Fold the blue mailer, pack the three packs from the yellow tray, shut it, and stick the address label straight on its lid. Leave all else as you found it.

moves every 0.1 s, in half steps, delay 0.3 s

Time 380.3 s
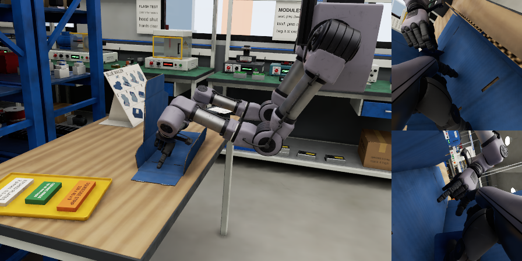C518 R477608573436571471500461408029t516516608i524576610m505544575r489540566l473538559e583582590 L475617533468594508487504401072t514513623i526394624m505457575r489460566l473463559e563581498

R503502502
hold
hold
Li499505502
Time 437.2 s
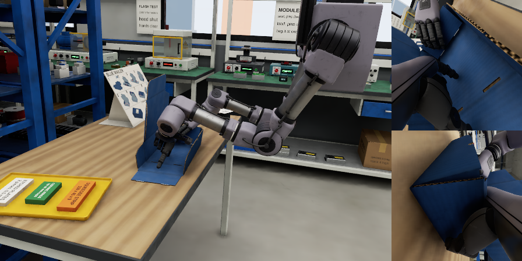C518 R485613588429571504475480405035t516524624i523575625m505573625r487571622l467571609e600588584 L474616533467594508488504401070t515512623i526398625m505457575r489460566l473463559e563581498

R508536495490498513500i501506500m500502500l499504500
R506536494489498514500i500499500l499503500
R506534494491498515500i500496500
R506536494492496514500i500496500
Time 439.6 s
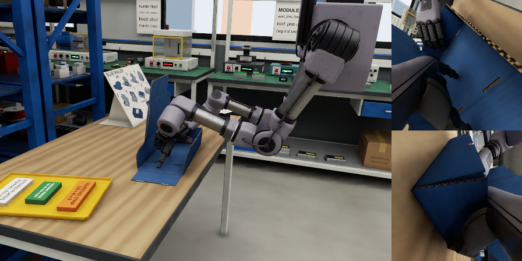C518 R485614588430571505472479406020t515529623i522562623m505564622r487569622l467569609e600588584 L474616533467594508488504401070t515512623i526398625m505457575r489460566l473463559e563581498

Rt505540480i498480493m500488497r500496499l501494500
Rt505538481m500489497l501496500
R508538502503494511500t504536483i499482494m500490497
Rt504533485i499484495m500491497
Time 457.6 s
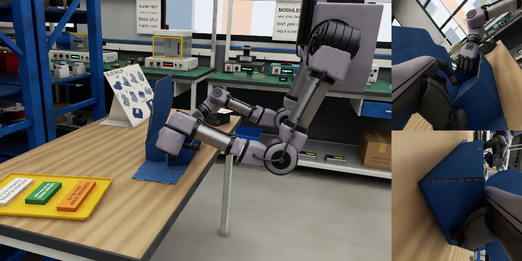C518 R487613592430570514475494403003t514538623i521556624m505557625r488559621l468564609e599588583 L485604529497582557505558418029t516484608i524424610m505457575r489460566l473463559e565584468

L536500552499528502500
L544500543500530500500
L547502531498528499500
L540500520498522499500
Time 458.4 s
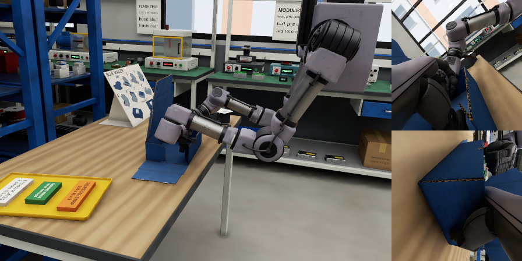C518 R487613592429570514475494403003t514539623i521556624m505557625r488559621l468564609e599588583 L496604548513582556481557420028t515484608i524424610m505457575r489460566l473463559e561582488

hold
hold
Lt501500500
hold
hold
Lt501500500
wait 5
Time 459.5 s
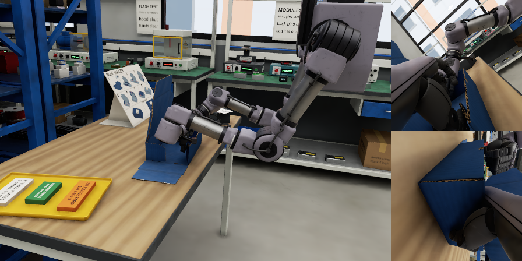C518 R487613592429570514475494403003t514538623i521556624m505557625r488559621l468564609e599588583 L497604548513582556481558420028t516483608i524424610m505457575r489460566l473463559e561582488

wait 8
L498502499t500501500
L478500489500488500500
L458500477500476500500
L455500463500470500500
L460500454500470500500
L468498441500474500500t500499500
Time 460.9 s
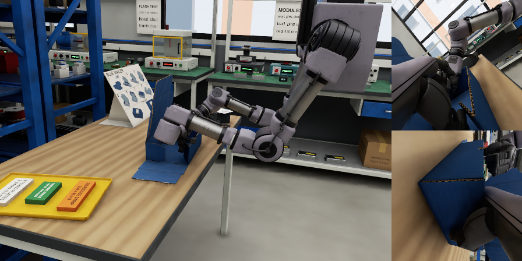C518 R487613592429570514475494403003t514538623i521556624m505557625r488559621l468564609e599588583 L493604547510582557486558419029t516484608i524424610m505457575r489460566l473463559e561582487

L477490434500480500500
L486462447500488500500
L493436472
L498452492
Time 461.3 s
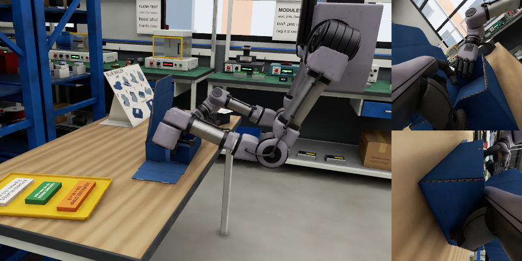C518 R487613592429570514475494403003t514538623i521556624m505557625r488559621l468564609e599588583 L484603536499582557502557418028t516484608i524424610m505457575r489460566l473463559e561583478

L501484498
hold
hold
L498500492509494524500
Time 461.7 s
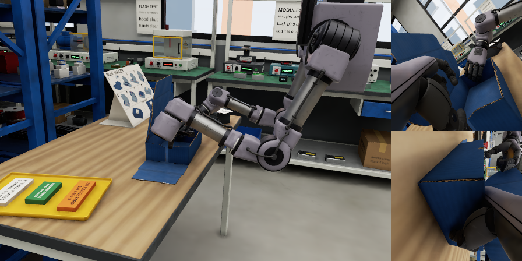C518 R487613592429570514475494403003t513538623i521556624m505557625r488559621l468564609e599588583 L482594530497582557505557418028t516483608i524424610m505457575r489460566l473463559e561582470

L492498483520486548500
L486496470524482552500
L474492463527478552500
L459484456529472548500
L452476456531470545500
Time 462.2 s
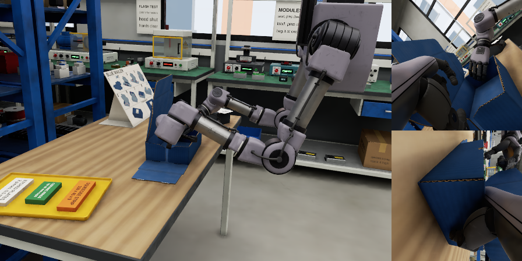C518 R487613592429569514475494403003t513538623i521556624m505557625r488559621l468564609e599588583 L481593529481576562499563422028t516483608i524424610m505457575r489460566l473463559e565583466

L454468476531470545500
L462464498529472541500
L480476506519482526500
L493492503
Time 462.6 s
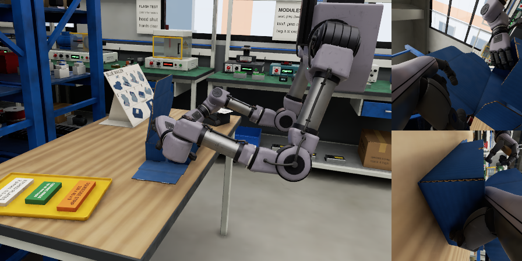C518 R487613592429570514475494403003t513538623i521556624m505557625r488559621l468564609e599588583 L471588521445549568487575436028t516483608i524424610m505457575r489460566l473462559e570583454

hold
hold
L478494501494506501500
L453488500489510503500
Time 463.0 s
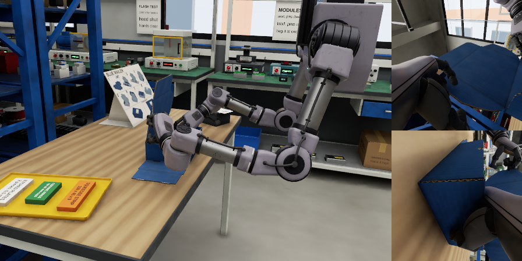C518 R487613592429570514475494403003t513538623i521556624m505557625r488559621l468564609e599588583 L465582521429526565479580444028t516483608i524424610m505457575r489460566l473463559e570583454

L437484499489512503500
L441492501489512503500
L441496504490510501500
R503528502502498504500 L440502506490508501500
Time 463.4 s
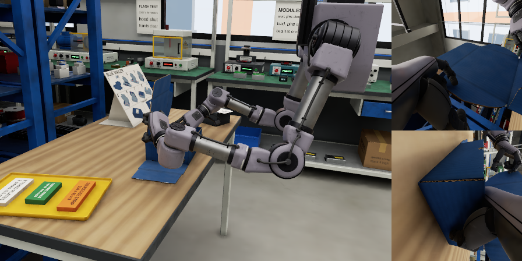C518 R486613592430570514475494403003t513539623i521556624m505557625r488559621l468564609e599588583 L460581521431528567476578442028t516483608i524424610m505457575r489460566l473463559e564581456

L441510508493506500500
L452514510
L502504501i500501500
L553492486
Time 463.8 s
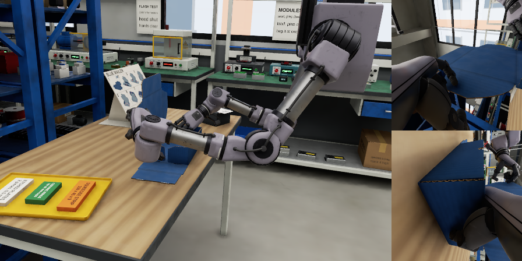C518 R486613592429569514475494403003t513538623i521556624m505557625r488559621l468564609e599588583 L447580522436532570470573439028t516483608i524423610m505457575r489460566l473463559e547573461

L580494465
L576496453
L547498465
hold
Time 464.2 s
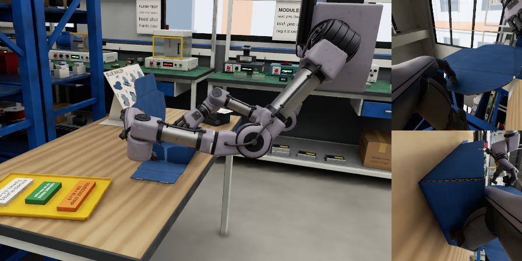C518 R486613592429569514475494403003t513538623i521556624m505557625r488559621l468564609e599588583 L446580522437533570469572438028t516483608i524424610m505457575r489460566l473463559e546572462

L504502500
hold
hold
hold
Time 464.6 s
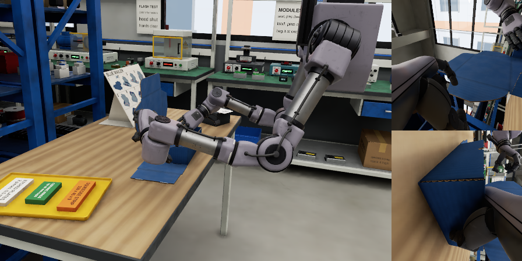C518 R486613592430570514475494403003t513538623i521556624m505557625r488559621l468564609e599587583 L456580515436533570470572438028t516483608i524424610m505457575r489460566l473463559e556576452

hold
L502502497
hold
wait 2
L514526485484498481500
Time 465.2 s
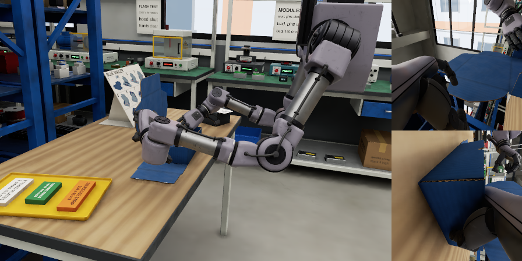C518 R486613592429569514475494403003t513538623i521556624m505557625r488559621l468564609e599587583 L456580515437533570469573438028t516483608i524424610m505457575r489460566l473463559e556576452

L524550472467494459500
L528558466461492453500
L525558466461492453500
L525562466459492452500
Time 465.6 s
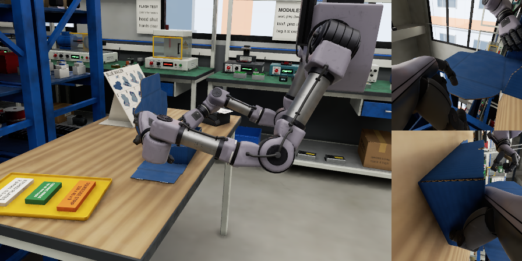C518 R486613592429569514475494403003t513538623i521556624m505557625r488559621l468564609e599588583 L458584513440545566477570432028t516483608i524424610m505457575r489460566l473463559e557576451

L524560468461492453500
L523560470461494453500
L523564470459494452500
L523564470459494452500
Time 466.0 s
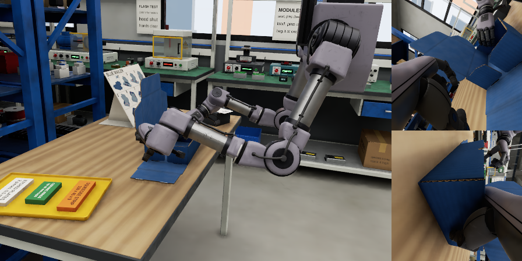C518 R486613592429569514475494403003t513538623i521556624m505557625r488559621l468564609e599587583 L463598505459579545503551414028t516483608i524424610m505457575r489460566l473462559e561578451

L522560471462494455500
L515536483476496474500
L508512495490498489500
hold
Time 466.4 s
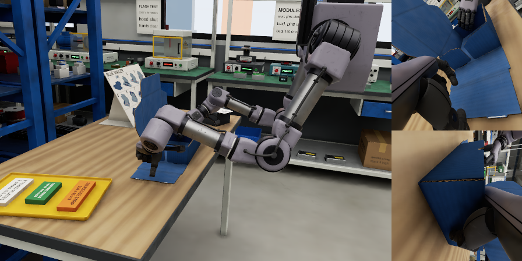C518 R486613592429569514475494403003t513538623i521556624m505557625r488559621l468564609e599587583 L469612497490598517520519404028t516483608i524424610m505457575r489460566l473462559e557578459

hold
hold
hold
L502514501
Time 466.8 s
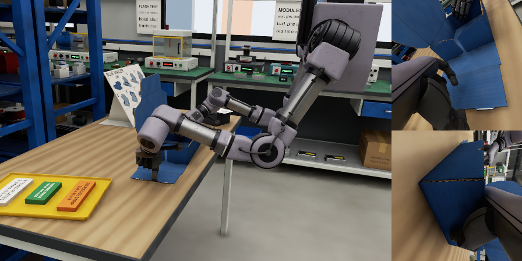C518 R486613592429569514475494403003t513538623i521556624m505557625r488559621l468564609e599587583 L470615496497599510523510403028t516483608i524424610m505457575r489460566l473462559e554578464

L502526501
L503528502
L503518502
L503510499
L503504499
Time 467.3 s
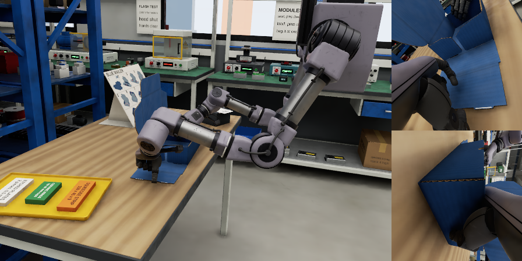C518 R486613592429569514475494403003t513538623i521556624m505557625r488559621l468564609e599587583 L470618496498599510523510403028t516483608i524424610m505457575r489460566l473462559e554578464

L504504505
L506502513t499501500
L508502517
L508502514
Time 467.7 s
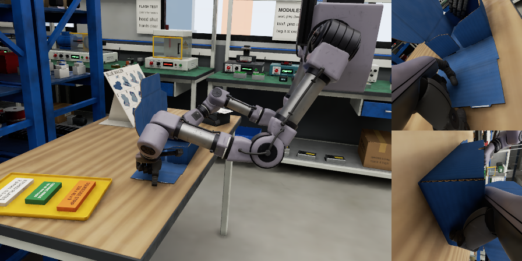C518 R486613592429569514475494403003t513538623i521556624m505557625r488559621l468564609e599587583 L470620497497599510523510403027t516483608i524424610m505457575r489460566l473462559e554578465

L505502510t501499500
L505500508503500499500
L506486509507500500500
L506470509511500502500t502497500
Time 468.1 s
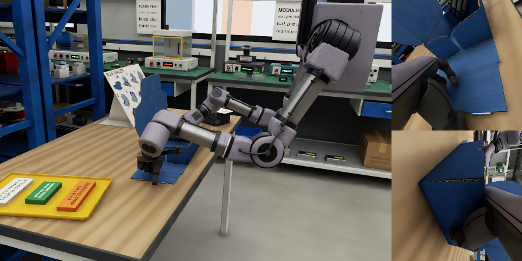C518 R486613592429569514475494403003t513538623i521555624m505557625r488559621l468564609e599587583 L471620499497600509523510403030t514485608i524424610m505457575r489460566l473462559e555579467

L504476509t503496499
L505492508504500500500
Lt504495498
hold
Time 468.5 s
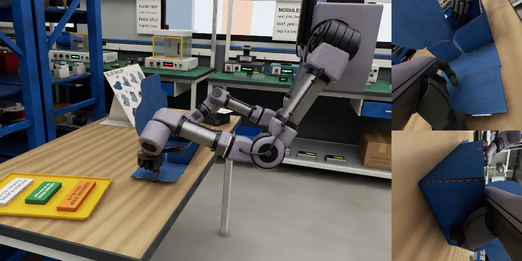C518 R486613592429569514475494403003t513538623i521555624m505557625r488559621l468564609e599588583 L471617499497599513523513403030t514486609i524424610m505457575r489460566l473462559e555579465

L505498508t504494498
L505488510504500500500
L505478515509500501500
L506474518511500502500t504494498
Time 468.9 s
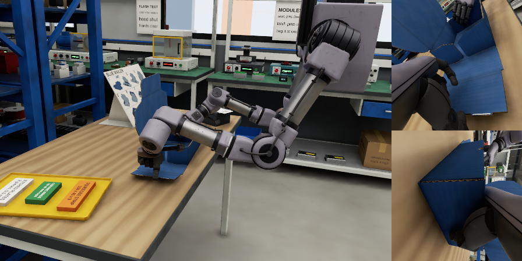C518 R486613592429569514475494403003t513538623i521555624m505557625r488559621l468564609e599588583 L471616499497599514522515404030t514486609i524424610m505457575r489460566l473462559e555579465

L507474519511498502500
L508474521511498502500
L509476524511500502500
L509480524511500502500t502496500
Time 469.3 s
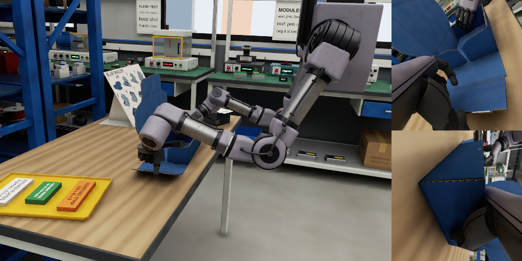C518 R486613592429569514475494403003t513538623i521555624m505557625r488559621l468564609e599588583 L471611501496598518522519404028t516484608i524424610m505457575r489460566l473462559e555578463

L510482522511500502500t501497500
L508490514
L505496503504500500500t500498500
L500494484509500501500t500499501
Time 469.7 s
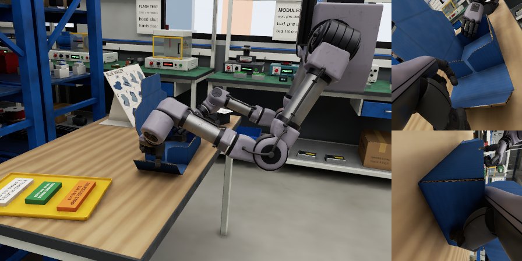C518 R486613592429569514475494403003t513538623i521555624m505557625r488559621l468564609e599587583 L472605504494597524521525406026t517482607i524424610m505457575r489460566l473462559e556579462

L497490467515498502500
L495500459515498502500
L495514462511500502500
L498534466t499501500
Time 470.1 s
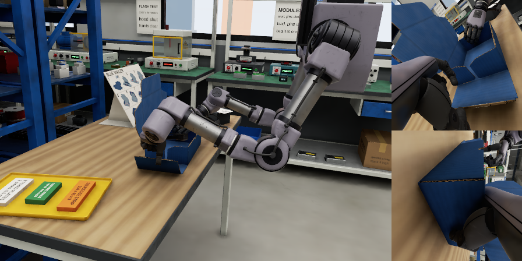C518 R486613592429569514475494403003t513538623i521556624m505557625r488559621l468564609e599588583 L472603505493595529521530407026t517482607i524424610m505457575r489460566l473462559e557579460

L498548473t499502500
L499548483500494500500
L501538494500490500500t499502500
L507534500500488500500
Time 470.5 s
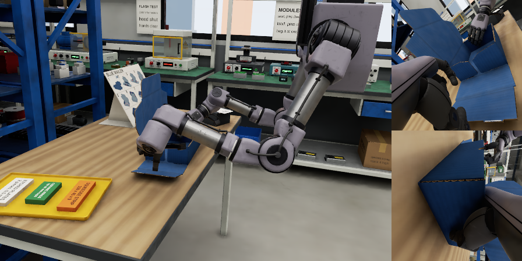C518 R486613592429569514475494403003t513538623i521555624m505557625r488559621l468564609e599587583 L470605498492593537521538410025t517481608i524424610m505457575r489460566l473462559e557576451

L507530504500490500500
L509516527502496501500
L515504549505504503500
L519496556510510504500
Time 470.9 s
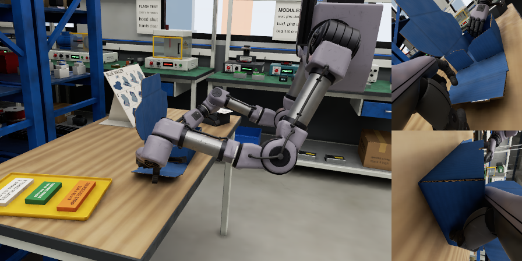C518 R486613592429569514475494403003t513538623i521556624m505557625r488559621l468564609e599587583 L470614496490593537526538411028t515483608i524424610m505457575r489460566l473462559e559577451

L517490553512514503500
L514478542511514502500
L514466534506512501500
L513452529501510498500t502499500
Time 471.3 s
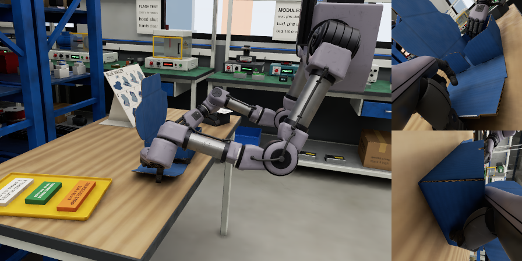C518 R486613592429569514475494403003t513538623i521555624m505557625r488559621l468564609e599587583 L472616504489591540524542412028t515484608i524424610m505457575r489460566l473462559e562580457

L510438525497508498500
L510430530494508499500t502499500
L512430538491508499500
L515436552491508499500
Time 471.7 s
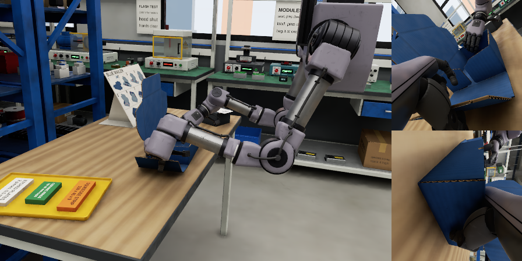C518 R486613592429569514476494403003t513538623i521556624m505557625r488559621l468564609e599588583 L475608512492589545516546412029t514484608i524424610m505457575r489460566l473462559e560580460

L518444563492510498500
L518460563495508497500t502498499
L516472559497506498500t502497499
L513486543
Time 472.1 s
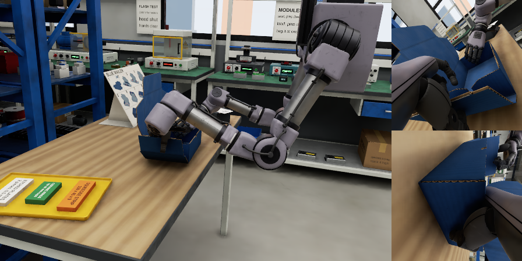C518 R486613592429569513476494403003t513538623i521556624m505557625r488559621l468564609e599588583 L477594520494591540510540409029t515485609i524424610m505457575r489460566l473462559e556580468

L510492530t502496498
L507498516t503496498
L503500502503498499500t503495498
L494510464510494499500
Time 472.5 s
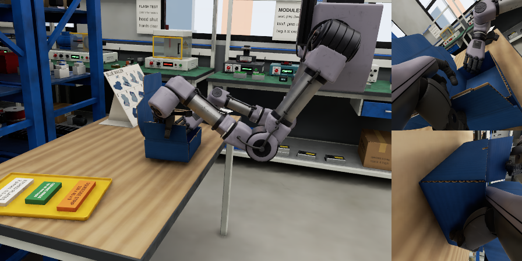C518 R486613593429569513476494403003t513538623i521556624m505557625r488558621l468564609e599588583 L480587532497593537506537407030t515486609i524424610m505457575r489460566l473462559e555579481

L488520424517490499500
L483526401519490500500t502496498
L481530397519492500500
L481532397516494500500l500501500
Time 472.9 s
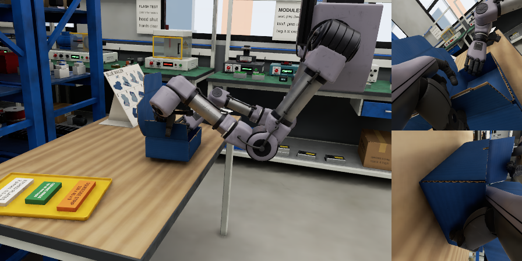C518 R486613593429569513476494403003t514538623i521556624m505557625r488558621l468564609e599588583 L479587531496592540507540409028t516484609i524424610m505457575r489460566l473462559e555580480

L482536402511496502500t499502501
L490522440t498503501l500500501
L499510478l500499500
hold
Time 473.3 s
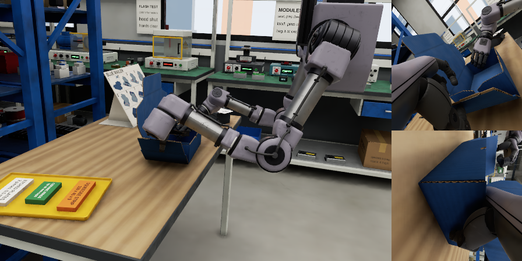C518 R486613592429569514475494403003t513538623i521555624m505557625r488558621l468564609e599588583 L475593511493586551512551415025t517480607i524424610m505457575r489460566l473463559e557577454

hold
hold
hold
hold
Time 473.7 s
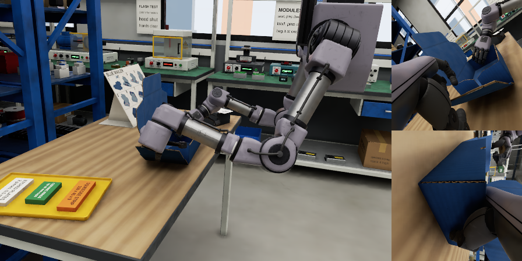C518 R486613592429569514475495403003t513538623i521555624m505557625r488559621l468564609e599588582 L473596503492585553512553416027t516483608i524424610m505457575r489460566l473462560e557575448

L503502502
hold
hold
hold
L498502468497504498500
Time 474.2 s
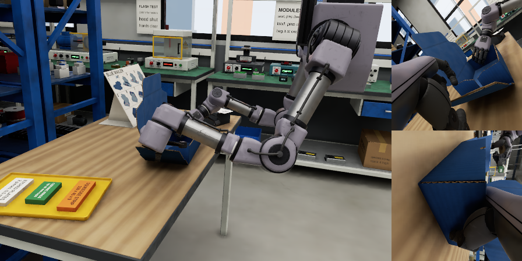C518 R486613592429569514475495403003t513538623i521555624m505557625r488559621l468564609e599588582 L473596503492585553512553416027t516483608i524424610m505457575r489460566l473462560e557575448

L493504435495508497500
L489508407492510498500
L491512400489512498500
L496508434494510499500
